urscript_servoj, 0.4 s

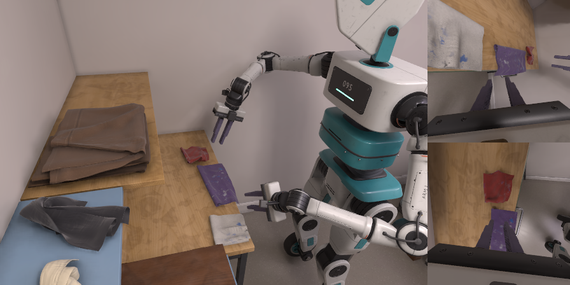R joints 74 53 -83 106 -115 73 142, 528 -237 911, 34 5 -94, -94 -5 -34, 29. L joints 15 33 -39 101 -116 49 40, 453 37 800, 30 -71 -63, 9 -64 76, 38. Torso joints 402. Base. Camera 764 756 1575, -18 -81 -55, -98 20 3
servoj([1.2990, 0.9300, -1.4573, 1.8581, -2.0079, 1.2699, 2.4832]) # right
rq_move(197) # right
servoj([0.2532, 0.5715, -0.6750, 1.7656, -2.0244, 0.8470, 0.7065]) # left
rq_move(180) # left
set_torso([0.402])
set_base([0.000, 0.000, 0.0000])

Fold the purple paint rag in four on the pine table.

servoj([0.2269, 0.5480, -0.6399, 1.7243, -1.9814, 0.8366, 0.7924]) # left
rq_move(174) # left
